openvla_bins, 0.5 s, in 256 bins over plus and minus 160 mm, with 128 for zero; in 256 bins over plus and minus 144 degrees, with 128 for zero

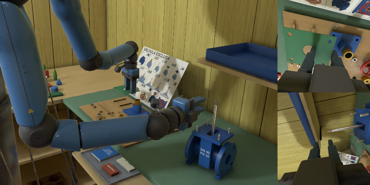R 203 39 1062, 69 -25 68, -2 93 37, 25. L -45 -14 1678, -2 93 37, 56 32 -77, 43. Base. Camera 1497, 2 -93 -37

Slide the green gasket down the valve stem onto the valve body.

128 128 128 128 128 128 67 185 123 32 128 126 127 100 128 128 128
